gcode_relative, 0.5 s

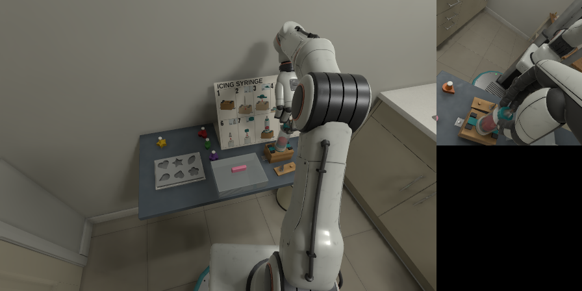R 578 -96 198, 1 -1 -100, -99 -13 -1, 22, tips 21 42 176, 34 84 178, 9 86 178, -15 61 79, -31 60 72. Base. Head 2 50. Camera 20 158 719, 65 2 -76, 3 -100 0

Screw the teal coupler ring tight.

G91 G1 X0.7 Y0.0 Z-0.5 A-0.1 B0.1 C-46.3 S7.7
